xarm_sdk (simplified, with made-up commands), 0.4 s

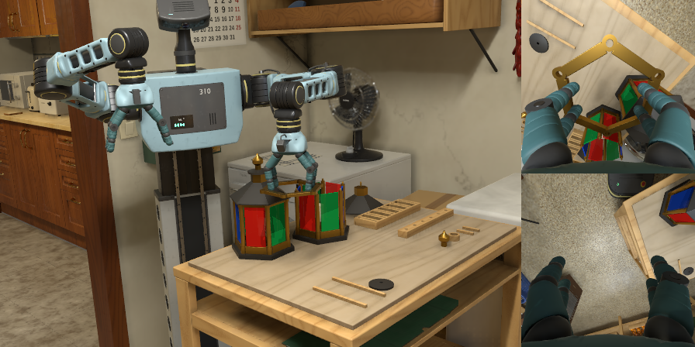R 524 -220 374, 0 0 -100, 0 100 0, 112, tips 19 -66 131, 19 66 131, -19 66 131, -19 -66 131. L 546 138 229, 1 0 -100, -59 -81 -1, 77, tips 18 47 131, 19 -46 131, -19 -47 131, -19 47 131. Base. Camera 1903 -381 616, -92 30 -24, 32 95 -6
right.set_servo_cartesian([524.2, -220.1, 373.5, 179.9, -0.2, 180.0])
right.set_gripper_position(850)
right.move_thumb(18.6, -65.9, 131.2)
right.move_index(18.6, 65.7, 131.2)
right.move_middle(-18.6, 65.7, 131.2)
right.move_ring(-18.6, -65.7, 131.2)
left.set_servo_cartesian([545.9, 137.8, 229.0, -179.7, -0.7, -36.0])
left.set_gripper_position(590)
left.move_thumb(18.5, 47.2, 131.4)
left.move_index(18.6, -46.5, 131.4)
left.move_middle(-18.6, -47.0, 131.3)
left.move_ring(-18.6, 46.7, 131.2)
base.move(0.0, 0.0, 0.0)

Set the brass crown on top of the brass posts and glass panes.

right.set_servo_cartesian([524.0, -218.9, 373.8, 180.0, -0.1, 180.0])
left.set_servo_cartesian([438.9, 226.3, 240.2, -179.9, 0.1, -33.4])
left.set_gripper_position(850)
left.move_thumb(18.6, 63.7, 128.4)
left.move_index(18.6, -70.9, 124.8)
left.move_middle(-18.6, -67.4, 126.3)
left.move_ring(-18.6, 67.3, 126.8)
